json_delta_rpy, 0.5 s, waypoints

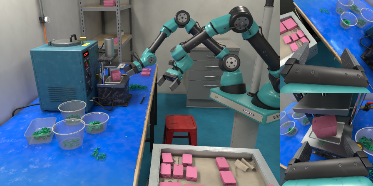R 708 -487 212, 90 -15 -42, -16 -99 0, 94. L 649 -61 234, 80 18 -57, 22 -98 0, 94. Camera 1346 1050 710, -40 -84 -37, -90 44 -2

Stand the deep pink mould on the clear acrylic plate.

{"right": {"position": {"x": -92.8, "y": 14.9, "z": 35.6}, "rotation": {"roll": 0.2, "pitch": 0.2, "yaw": 0.5}}, "left": {"position": {"x": -0.1, "y": 0.0, "z": 0.0}}}
